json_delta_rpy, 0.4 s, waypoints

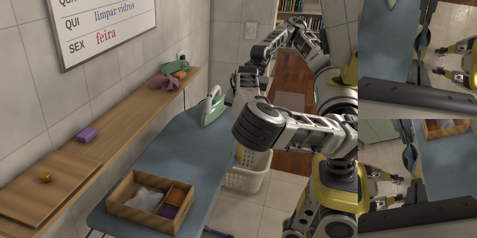R 333 -77 1133, 10 57 -82, 100 -6 8, 2. L 337 35 1145, 8 -44 -89, -99 8 -13, 3. Base. Camera 236 941 1653, 30 -81 -50, -94 -33 -2

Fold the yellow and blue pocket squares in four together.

{"right": {"position": {"x": -5.0, "y": -0.2, "z": 3.5}, "rotation": {"roll": -3.8, "pitch": -1.0, "yaw": -0.8}, "grip": 0.04}, "left": {"position": {"x": -3.3, "y": 0.1, "z": -1.9}, "rotation": {"roll": -0.5, "pitch": 1.1, "yaw": 0.8}}}
